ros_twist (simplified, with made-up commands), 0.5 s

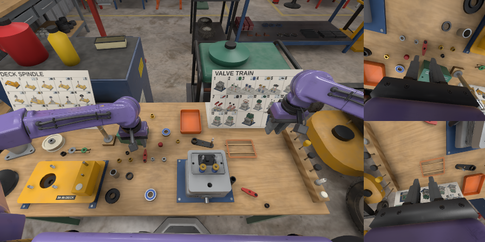R 453 -328 227, 0 1 -100, -2 100 1, 24. L 440 179 132, 0 0 -100, -7 100 0, 28. Base. Camera 124 1 716, 60 1 -80, 1 -100 0

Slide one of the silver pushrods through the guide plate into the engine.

right_twist: {linear: {x: 0.075, y: -0.225, z: -0.033}, angular: {x: 0.00, y: 0.00, z: 0.00}}
right_gripper: {position: 0.024}
left_twist: {linear: {x: 0.000, y: 0.000, z: 0.000}, angular: {x: 0.00, y: 0.00, z: 0.00}}
left_gripper: {position: 0.028}
cmd_vel: {linear: {x: 0.000, y: 0.000}, angular: {z: 0.000}}
